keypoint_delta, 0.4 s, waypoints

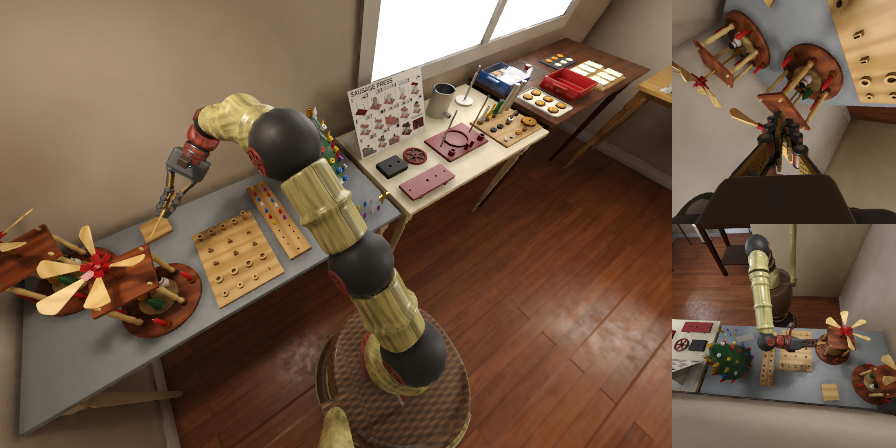R -481 564 408, -52 55 -65, 79 61 -12, 3. Base. Camera 1590, 0 84 54, 100 0 0

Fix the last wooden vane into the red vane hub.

R435501478535440447519443453 B500500500
